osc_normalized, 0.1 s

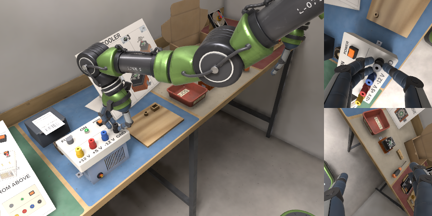R 491 -79 217, 57 14 -81, 80 -30 51, 126, tips 0 -75 146, 12 74 147, -12 74 147. L 585 528 144, 20 12 -97, -85 -48 -23, 17, tips 0 18 145, 12 -17 146, -12 -16 146. Base. Camera -30 727 703, 66 -41 -63, -57 -82 -7

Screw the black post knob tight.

[0.000, 0.000, 0.000, 0.000, 0.000, 0.000, -1.00, 0.000, 0.000, 0.000, 0.000, 0.000, 0.000, 0.000, 0.000, 0.000, 0.001, -0.002, -0.002, 0.003, 0.005, 0.321, 0.71, 0.000, 0.000, 0.000, 0.000, 0.000, 0.000, 0.000, 0.000, 0.000, 0.000, 0.000, 0.000]
